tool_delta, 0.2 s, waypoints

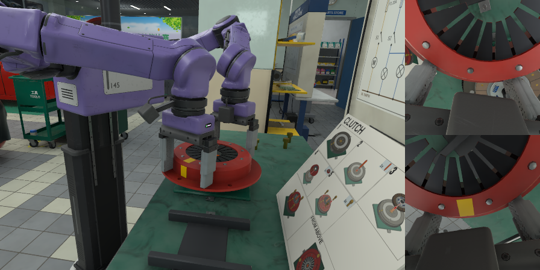R -26 231 474, -2 100 -1, 80 1 -60, 94. L 83 231 620, 2 100 1, -80 1 60, 94. Base. Camera 401, 1 30 95, 100 -4 0

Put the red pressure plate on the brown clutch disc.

R548461487499503523500 L480509490500503522499 B500500500
